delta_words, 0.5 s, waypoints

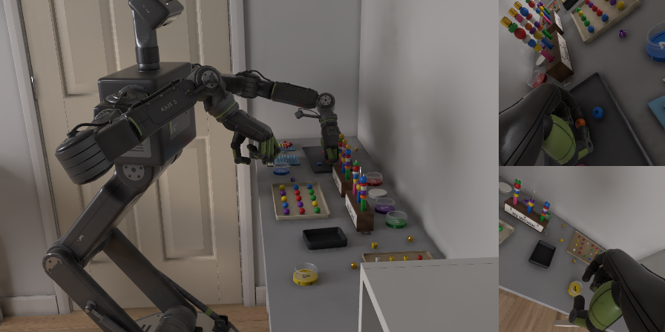R 0 421 1181, 0 100 1, 100 0 -8, 13, tips 17 27 106, 18 67 107, 7 44 74, -10 40 66, -21 39 60. L 253 658 1827, 0 100 0, -12 0 99, 4, tips 18 -33 106, 18 -59 107, 6 -44 71, -9 -41 63, -21 -39 57. Base. Camera 660, -1 34 94, 100 4 0

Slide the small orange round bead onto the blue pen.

R right 0 tipaway 0 open 1t500499500i500500500m500500500r500501500l500500500 L up 32 near 1 close 1t500499499i500501500m500500500r500500500l500500500 B500500500
